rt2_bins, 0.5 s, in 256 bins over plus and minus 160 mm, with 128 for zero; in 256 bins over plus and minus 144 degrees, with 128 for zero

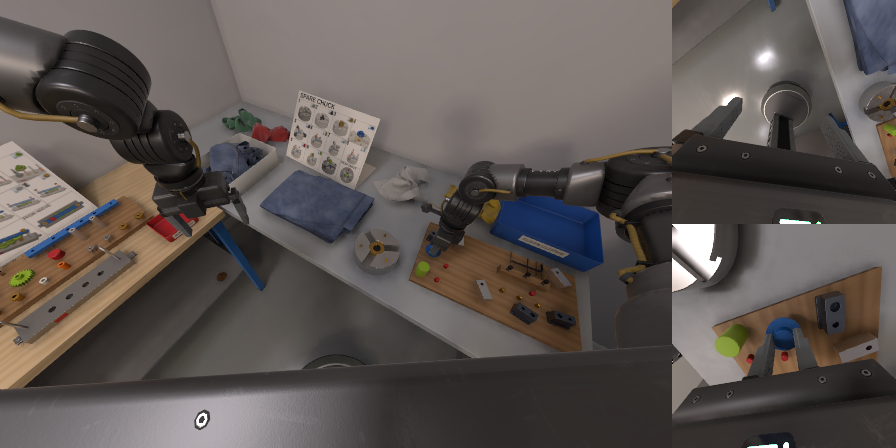R 489 -356 67, 0 0 -100, 79 -61 0, 27. L 430 239 321, 0 0 -100, 22 -98 0, 110. Base. Camera 124 -5 713, 60 -3 -80, -6 -100 0

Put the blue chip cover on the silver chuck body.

0 134 189 148 128 128 128 254 128 128 128 128 128 128 0 128 128 128
